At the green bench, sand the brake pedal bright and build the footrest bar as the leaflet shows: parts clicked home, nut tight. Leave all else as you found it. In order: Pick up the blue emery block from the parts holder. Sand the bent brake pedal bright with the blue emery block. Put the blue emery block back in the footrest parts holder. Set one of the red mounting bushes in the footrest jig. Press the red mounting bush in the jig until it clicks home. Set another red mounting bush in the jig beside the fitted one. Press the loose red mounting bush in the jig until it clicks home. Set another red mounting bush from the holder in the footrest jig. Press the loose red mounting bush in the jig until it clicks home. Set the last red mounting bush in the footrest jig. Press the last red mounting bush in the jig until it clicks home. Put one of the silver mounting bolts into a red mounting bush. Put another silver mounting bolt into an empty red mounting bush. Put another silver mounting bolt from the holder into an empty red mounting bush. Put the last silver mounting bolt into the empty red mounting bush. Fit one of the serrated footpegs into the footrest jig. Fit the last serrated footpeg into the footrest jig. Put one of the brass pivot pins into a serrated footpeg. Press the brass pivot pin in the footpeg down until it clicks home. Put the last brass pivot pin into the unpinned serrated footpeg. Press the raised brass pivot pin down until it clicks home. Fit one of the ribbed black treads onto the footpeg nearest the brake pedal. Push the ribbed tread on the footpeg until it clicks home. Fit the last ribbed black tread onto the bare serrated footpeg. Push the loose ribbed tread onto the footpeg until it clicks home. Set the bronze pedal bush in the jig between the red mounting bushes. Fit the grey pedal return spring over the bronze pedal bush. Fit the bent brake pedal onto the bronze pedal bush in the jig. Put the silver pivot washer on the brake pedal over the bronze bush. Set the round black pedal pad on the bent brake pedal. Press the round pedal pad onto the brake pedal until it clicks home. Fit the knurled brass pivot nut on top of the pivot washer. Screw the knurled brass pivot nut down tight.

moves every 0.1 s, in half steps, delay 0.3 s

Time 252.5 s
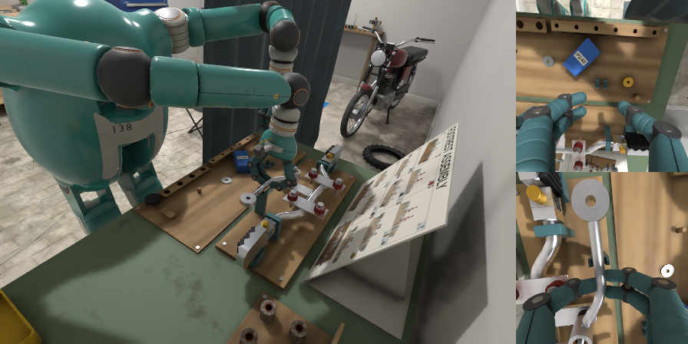C535 R513606388490599494420496560006t500487629i512510630m488509629e449539367 L516588440500600500555500583043t500531645i512470646m488470646e511528515

hold
hold
Lt500501500
Lt500507502i500493502m500494502
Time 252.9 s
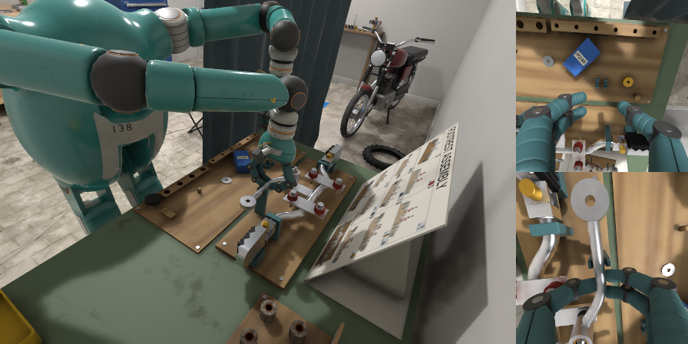C535 R513607388492600498420495560006t500487629i512510630m488509629e448540364 L516588440500600500555500583043t500531645i512470646m488470646e511528515

Lt500520504i500479504m500479504
Lt500532503i500470503m500465502
Lt500535498i500465498m500466498
Lt500523496i500475496m500476496
Lt500513496i500486497
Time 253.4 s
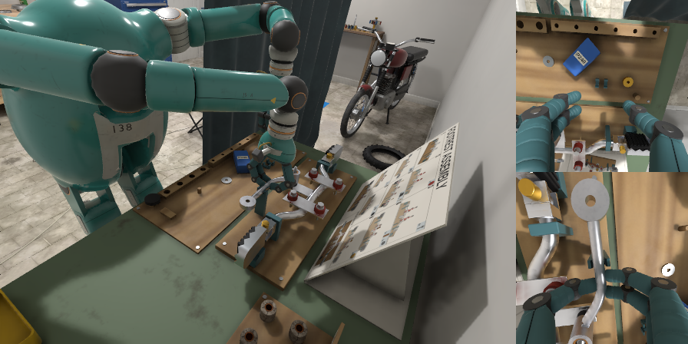C535 R513607388492600498420495560006t500487629i512510630m488509629e448540364 L516588440500600500555500583070t500544649i512457650m488457650e511528515

Rt500520486i500481487m500483490 Lt500506498
Lt500503499
Lt500501500
R500500500t500516490i500485491m500486493 L497500497t500495500i500504500m500504500
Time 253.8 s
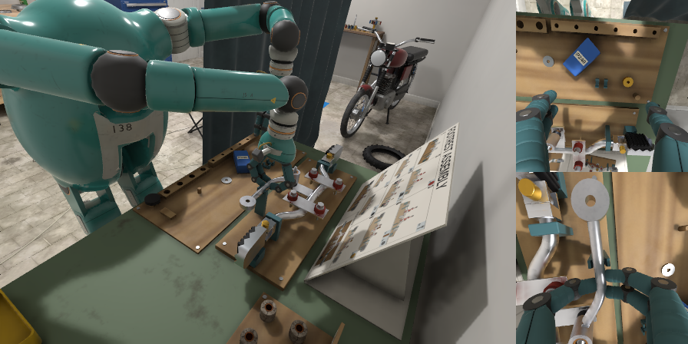C535 R513607388492600498420495560006t500487629i512510630m488509630e448540364 L516588440500600500555500583126t500574646i512426647m488427647e511528515

Rt500506497i500494497m500495498 L481502485500492500500t500487500i500512500m500512500
R500498500t500499500i500501500m500501500 L462506471500482500500t500488500i500511500
R500496500t500498500i500502500m500502500 L444526456500474500500t500490499i500510499m500510499
R500496500t500497499i500503499m500503499 L434544445500470500500t500493500i500510500m500510500
